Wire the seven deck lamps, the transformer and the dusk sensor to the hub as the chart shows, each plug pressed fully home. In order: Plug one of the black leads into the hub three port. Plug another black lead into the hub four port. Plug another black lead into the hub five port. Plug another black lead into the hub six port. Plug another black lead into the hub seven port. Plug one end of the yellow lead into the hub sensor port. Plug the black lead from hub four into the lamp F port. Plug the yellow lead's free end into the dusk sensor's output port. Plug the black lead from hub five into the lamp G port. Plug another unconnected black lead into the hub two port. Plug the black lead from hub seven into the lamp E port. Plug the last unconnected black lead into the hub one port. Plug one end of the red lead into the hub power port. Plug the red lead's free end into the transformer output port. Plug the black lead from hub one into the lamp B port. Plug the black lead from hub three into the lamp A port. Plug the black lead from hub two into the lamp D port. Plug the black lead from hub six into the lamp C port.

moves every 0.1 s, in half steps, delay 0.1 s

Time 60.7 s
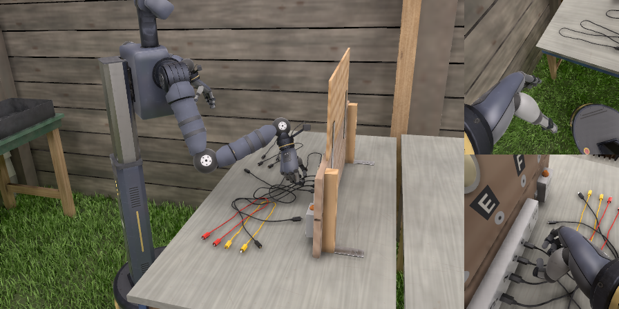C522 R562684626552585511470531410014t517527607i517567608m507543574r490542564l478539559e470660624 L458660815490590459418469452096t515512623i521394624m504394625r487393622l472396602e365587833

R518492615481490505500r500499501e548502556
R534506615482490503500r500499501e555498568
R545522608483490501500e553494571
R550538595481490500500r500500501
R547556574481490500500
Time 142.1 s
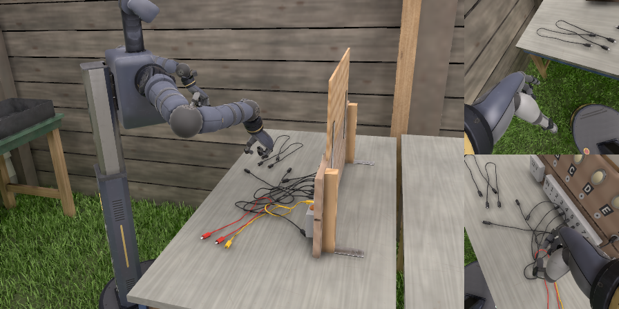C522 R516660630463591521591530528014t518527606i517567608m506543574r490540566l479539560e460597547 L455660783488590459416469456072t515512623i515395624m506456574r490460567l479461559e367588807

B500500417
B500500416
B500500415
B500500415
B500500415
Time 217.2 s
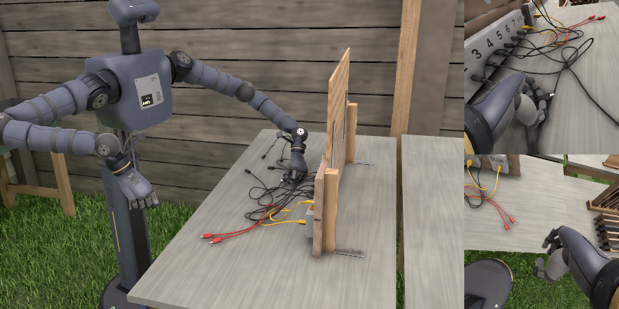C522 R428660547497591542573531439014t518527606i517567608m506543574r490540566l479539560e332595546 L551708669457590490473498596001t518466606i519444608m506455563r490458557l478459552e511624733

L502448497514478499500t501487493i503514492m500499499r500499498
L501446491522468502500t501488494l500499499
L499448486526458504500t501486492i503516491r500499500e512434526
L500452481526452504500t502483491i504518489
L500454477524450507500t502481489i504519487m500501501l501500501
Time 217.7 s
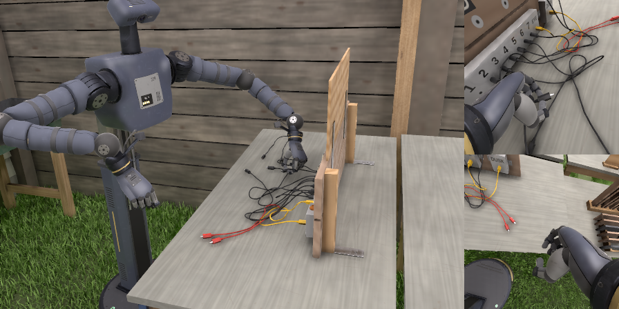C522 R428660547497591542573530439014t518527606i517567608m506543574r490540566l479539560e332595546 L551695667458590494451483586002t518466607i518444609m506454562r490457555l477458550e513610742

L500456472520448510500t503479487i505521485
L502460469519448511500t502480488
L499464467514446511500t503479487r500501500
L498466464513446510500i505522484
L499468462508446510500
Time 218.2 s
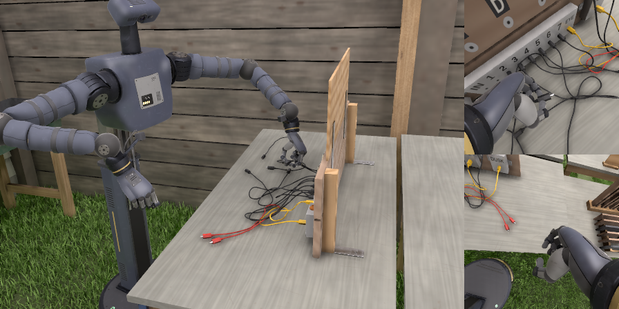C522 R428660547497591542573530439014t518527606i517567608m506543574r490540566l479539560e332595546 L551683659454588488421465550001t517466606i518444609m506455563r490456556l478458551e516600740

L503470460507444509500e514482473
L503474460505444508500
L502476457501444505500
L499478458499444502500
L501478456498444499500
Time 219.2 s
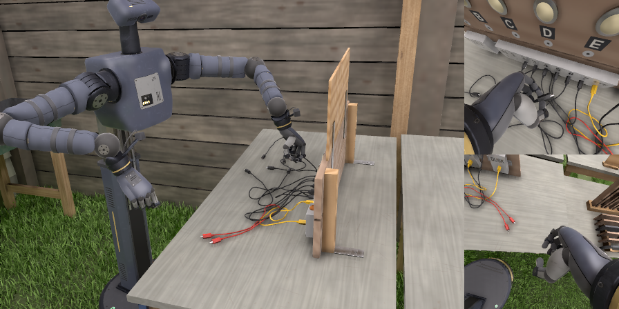C522 R428660547497591542573530439014t518527606i517567608m506543574r490540566l479539560e332595546 L553670635483587453419461456001t517466607i518444609m506455563r490457556l478458551e523596722

L510488452506440482500t503483490i504518488
L515490451509440482500t502487494i503514492m500499499l500500499
L520492451512440484500
L524494456514450485500t502485492i504516490
L528498461510462487500t501487493i503514491
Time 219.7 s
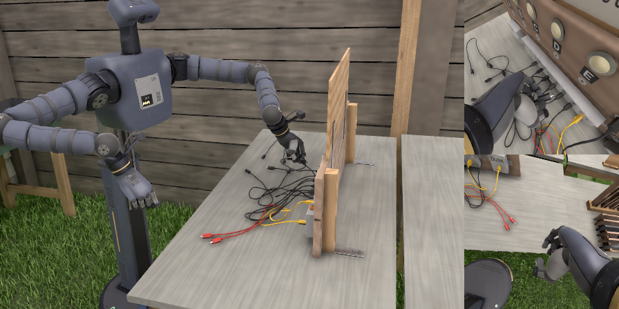C522 R428660547497591542573530439014t518527606i517567608m506543574r490540566l479539560e332595546 L558667623519589458447473419002t517466607i518444609m506455562r490457555l478458551e523598695

L527506470507478492500t502488494
L526512480502490497500i503513492
L521514489t502489494e490504473
L513512494t501489494
L505506496i503512492m500501501l500500501
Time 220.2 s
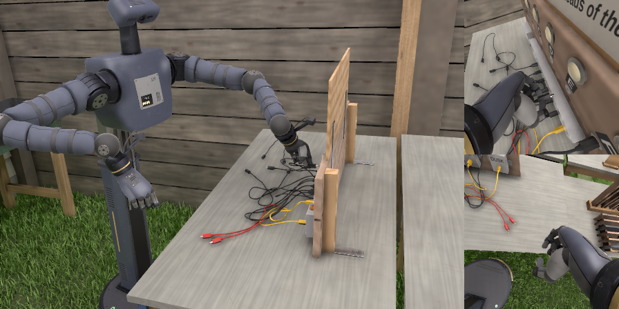C522 R428660547497591542573530439014t518527606i517567608m506543574r490540566l479539560e332595546 L566669615534589471468482407002t518467607i518444609m506454562r490457555l478458550e518601678

hold
hold
L501500503
hold
hold
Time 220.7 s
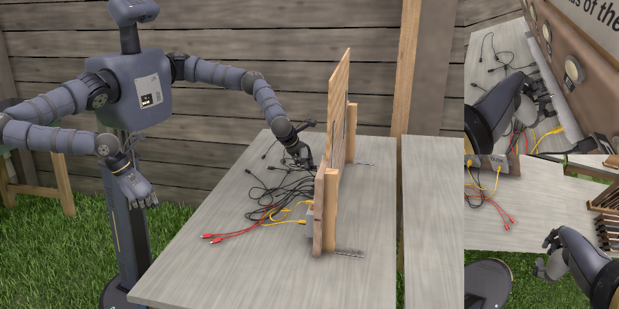C522 R428660547497591542573530439014t518527606i517567608m506543574r490540566l479539560e332595546 L567670615534589471467482407002t517466607i518444609m506455563r490457555l478458551e518601677

hold
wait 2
L514498497504496505500
L523496493507492509500
L525498489503494507500
L522500490
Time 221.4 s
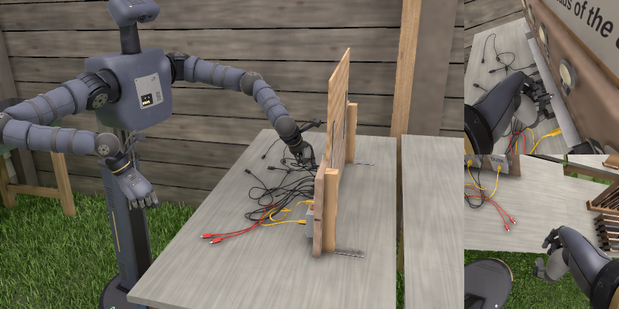C522 R428660547497591542573530439014t518527606i517567608m506543574r490540566l479539560e332595546 L569670614532591474471483406002t517466607i518444609m506455563r490457555l478458551e516602673

L518500492
L515498495
L511498497
L511500497
L511500493
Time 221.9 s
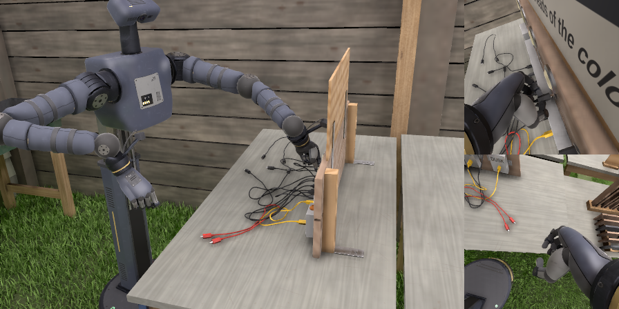C522 R428660547497591542573530439014t518527606i517567608m506543574r490540566l479539560e332595546 L574670612531591474472483406002t517466607i518444609m506455563r490457555l478458551e514603668

L512498491t502487493i503515491l501500500
L517498491t503485493i504517490
L520500491t503484491i504519488
L520500491t504482490i505520486
L517500491t504480489i505522484
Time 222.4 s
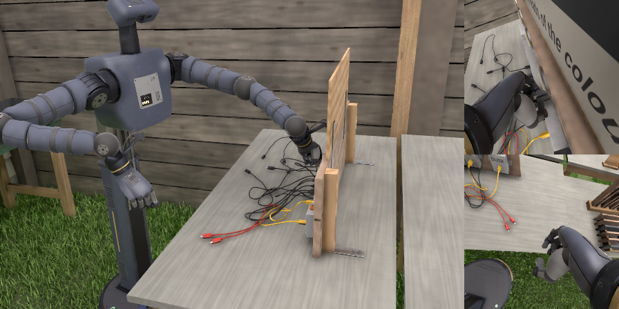C522 R428660548498591542574530439014t518527606i517567608m506543574r490540566l479539560e332595546 L576670611531591474472483406001t516466606i518443609m506455563r490457555l478458551e511603664

L511498493t504480488i505522483
L511498493t505480489
hold
hold
L507500497t504484492i504518489
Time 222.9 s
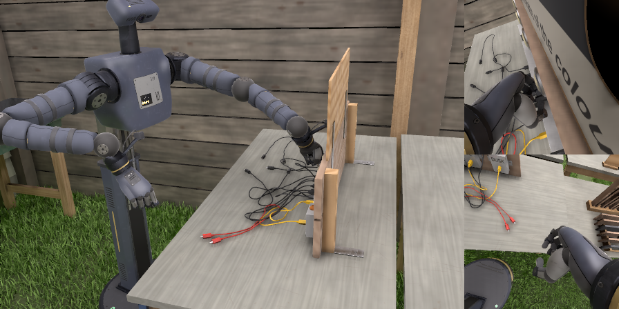C522 R428660548498591542574530439014t518527606i517567608m506543574r490540566l479539560e332595546 L577670611531591475472483405001t515465605i518443609m506455563r490457555l478458551e509604661

L502500501t501495498i501507497
L501500503t500501500i500499500
Lt499502500i500498499
Lt500503500i500498499
Lt500504500i500497500
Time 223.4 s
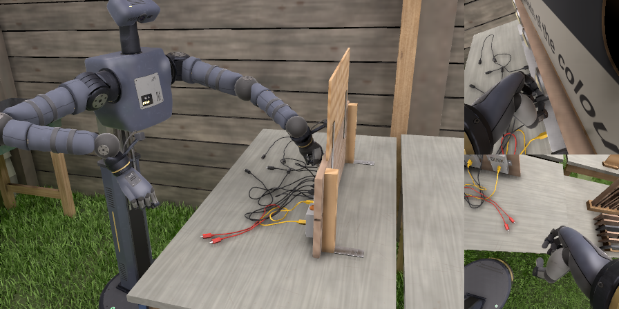C522 R428660547498591542573530439014t518527606i517567608m506543574r490540566l479539560e332595546 L577670611532591474471483406003t516466606i518442609m506455563r490457555l478458551e511603664

R502500501 L497492505t500509501i499490499m500501505r500502504l500502504
L490482508t501509502i499492499m500502507r500501504l500501503
L480466514t501503500i499495499m500501509r500502507l501502506
L464456518m500500506r500501504l500500503e532466547
R497498501 L439450524t501497499m500499504r500500502l500500503e534462560
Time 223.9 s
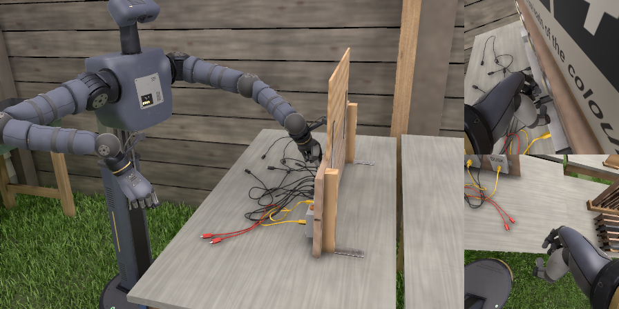C522 R429660547497591542573531439014t518527606i517567608m506543574r490540566l479539560e332594545 L575666613532591474472483406016t516476607i517432608m506457569r490459560l478460554e515601669

L416456532m500500502r500500502l500500502e531468565
L402468535
L399484533501500503500m500500501r500500502e513520552
L420494525r500500502l501500501e503556539
L449502519r500500502e495568525
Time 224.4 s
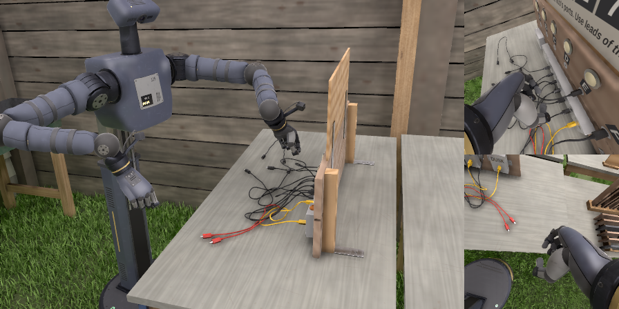C522 R428660547497591542573530439014t518527606i517567608m506543574r490540566l479539560e332595546 L555656620532591474471483406014t517473606i517433608m506457574r490459563l478460558e522596686

L476504509e494544510
L492502502r500501501l500501501
hold
R500500500
hold
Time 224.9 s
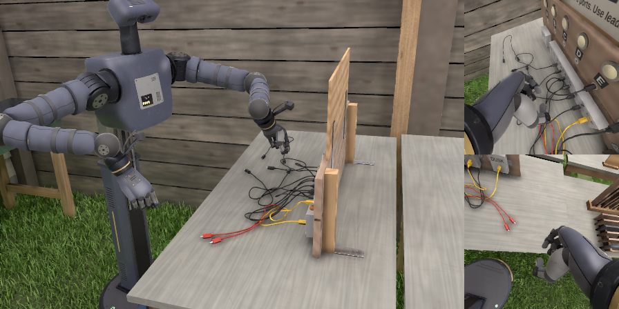C522 R428660547497591542573530439014t518527606i517567608m506543574r490540566l479539560e332595546 L546656623531591474471483406014t517473606i517433608m506456574r490460566l479461560e521605689

hold
L500502500
L497504498499502502500
L491506495499506506500
L487510490497510512500e496516502
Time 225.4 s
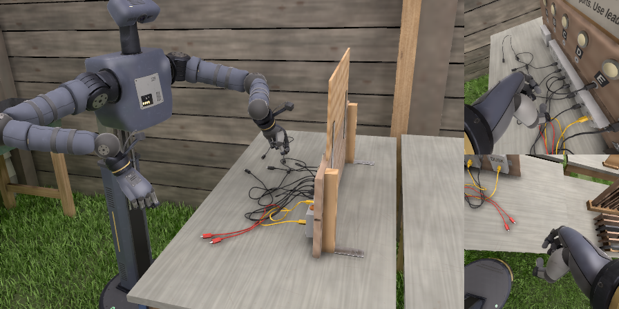C522 R428660547497591542573530439014t518527606i517567608m506543574r490540566l479539560e332595546 L545657623530592474471483406014t517473606i517433608m506456574r490460566l479461560e521606689

L482514487495512516500e494526506
L477518484493516519500e493530508
L474520482491522523500e492534509
L470522480488526528500e490538513
L468522479485528529500e488542516
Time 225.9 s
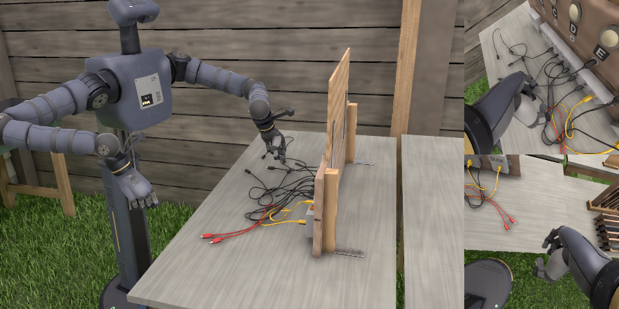C522 R428660547497591542573530439014t518527606i517567608m506543574r490540566l479539560e332595546 L538661618508593465460471413014t517473606i517433608m506456574r490460566l479461560e519612690

L468520479483530529500e485546517
L471516483480532530500e482550519
L473514486476534528500e478554524
L478512489473534526500e474556529
L486510496468534523500e472558532
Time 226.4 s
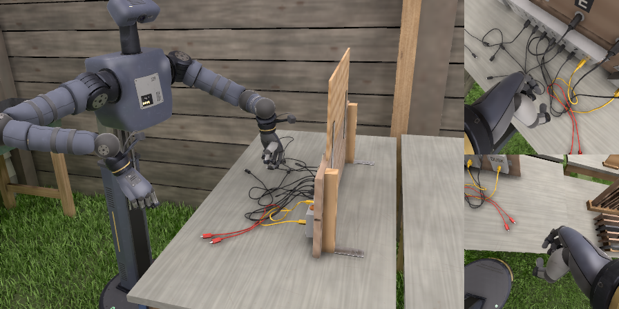C522 R428660547497591542573530439014t518527606i517567608m506543574r490540566l479539560e332595546 L529666612471582451449444435014t517473606i517433608m506456574r490460566l479461560e515625695

L493508503465534519500e467558536
L502508515464532514500e462558540
L513506524461528507500e458556543
L522508537461526503500e455554548
L529510550463522496500e453550549
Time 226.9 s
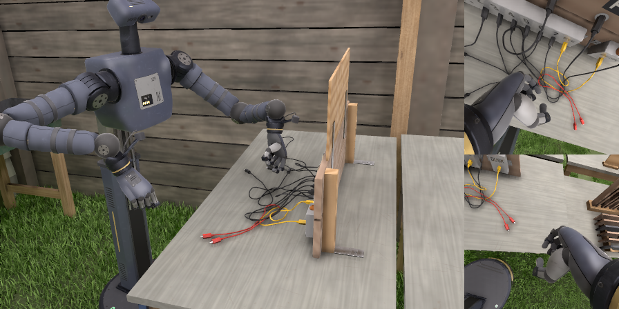C522 R428660547497591542573530439014t518527606i517567608m506543574r490540566l479539560e332595546 L529667615445558440444421475014t517473606i517433608m506456574r490460566l479461560e505641705

L537514564464518490500e448546553
L542518578466514482500e445542553
L545522592470510475500e442538554
L548524603475508471500e442534554
L546526614482506468500e442526554
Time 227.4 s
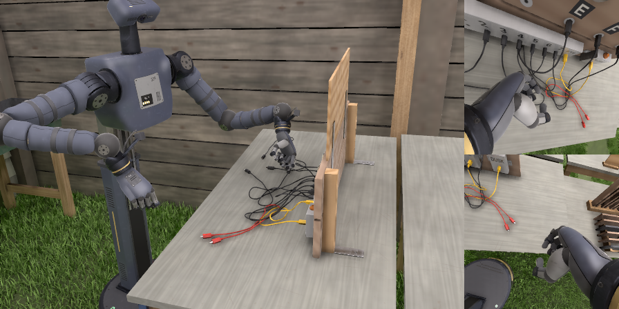C522 R428660547497591542573530439014t518527606i517567608m506543574r490540566l479539560e332595546 L539671636444548432430429508014t517473606i517433608m506456574r490460566l479461560e491653719

L543526623487502467500e442520554
L539526630494500464500e442516554
L533524636499500462500e443512552
L528520637504498463500e445506549
L523516637510498464500e449502547
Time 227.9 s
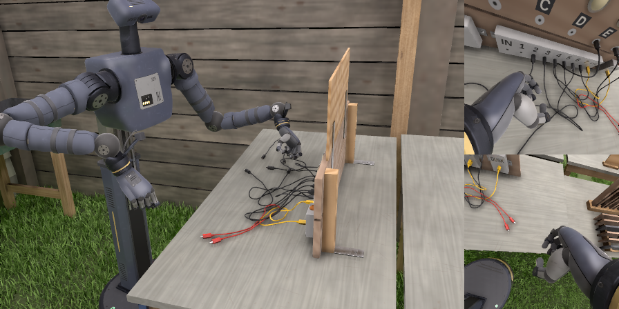C522 R428660547497591542573530439014t518527606i517567608m506543574r490540566l479539560e332595546 L550678671461559429411456513014t517473606i517433608m506456574r490460566l479461560e475658733

L517512631514498464500e453498544
L511508625515500467500e455496541
L507504618517500471500e461494535
L504500607517498475500e465494531
L502498594518498478500e469492528
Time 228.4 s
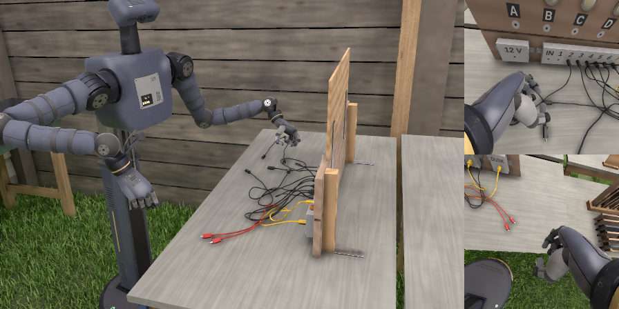C522 R428660547497591542573530439014t518527606i517567608m506543574r490540566l479539560e332595546 L555681706482577439402484508014t517473606i517433608m506456574r490460566l479461560e462657745

L500496582516500481500e474492524
L498494566514500485500e480494518
L498496550511500490500
L499496532509500493500
L500498516
